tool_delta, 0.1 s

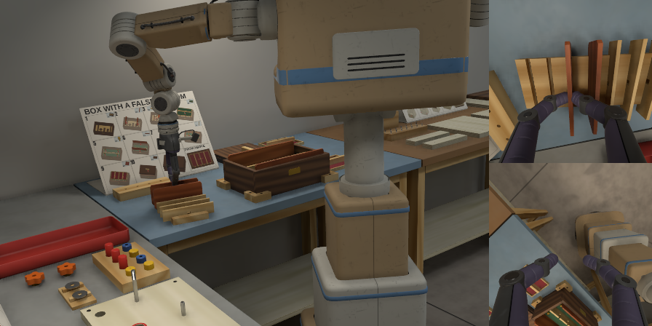R 502 308 1687, 1 100 0, -13 0 -99, 34, tips 0 -25 146, 0 25 147. L -240 491 1599, 0 100 0, 35 0 -94, 0, tips 0 8 145, 0 -8 145. Base. Camera 1381, -2 27 96, 100 7 0

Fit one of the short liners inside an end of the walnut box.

R500500500500500500501t500499501i500501500 L500501493t500474483i500538472 B500500500
